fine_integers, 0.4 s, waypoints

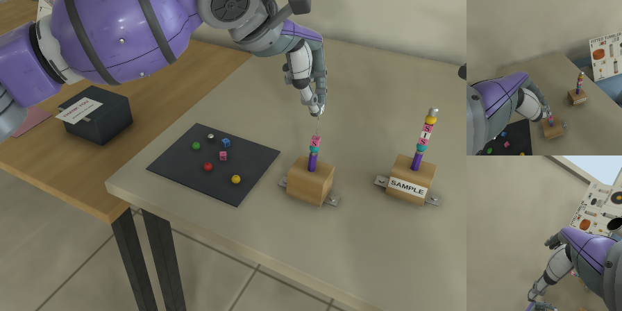R 488 -339 334, 78 61 12, 62 -78 -10, 96, tips 15 -12 123, 21 106 124, 4 106 125, -13 107 122. L 637 -158 175, -10 -37 -92, -98 18 3, 0, tips 15 -36 125, 16 -59 126, 7 -43 68, -10 -41 60. Camera 130 -214 500, 72 26 -64, 32 -95 -3
48775,-33881,33417,-17117,-4991,-18632,9600,1496,-1196,12309,2111,10565,12424,395,10619,12530,-1254,10669,12162,63715,-15792,17487,18012,-21464,3210,30,1521,-3572,12455,1569,-5857,12568,674,-4347,6784,-986,-4094,6002

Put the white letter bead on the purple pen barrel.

48780,-33866,33417,-17120,-4998,-18626,9600,1493,-1193,12310,2113,10562,12425,394,10616,12531,-1256,10666,12164,63708,-15915,16823,18015,-21453,3213,33,1585,-4222,12284,1658,-5218,12384,667,-4338,6761,-984,-4096,5994
